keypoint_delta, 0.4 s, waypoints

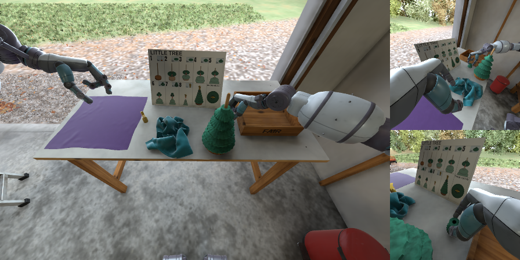R 175 510 503, -50 86 -12, -25 -1 97, 13, tips 21 34 153, 23 82 155, 9 54 85. L -355 306 410, 48 77 -42, -66 -1 -75, 31, tips 21 -22 153, 22 -94 155, 9 -54 93. Base. Head 0 52. Camera 565, 0 78 62, 100 0 0

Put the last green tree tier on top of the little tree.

R500480500497500513503500487t501509499i501492499m500500495 L501499500496500497502501503t500501500i500500500m500500500 E496496
